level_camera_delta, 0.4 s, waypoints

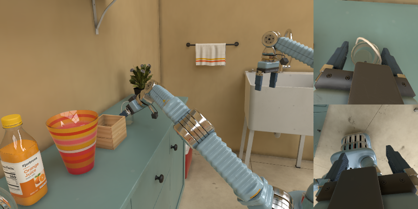R 525 265 1022, 0 100 0, 89 0 46, 94. L -161 375 972, -66 64 38, 50 0 86, 80. Camera 418, -1 32 95, 100 3 0

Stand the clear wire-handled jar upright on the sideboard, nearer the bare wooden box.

R501500500500500500500 L552449469500500500500
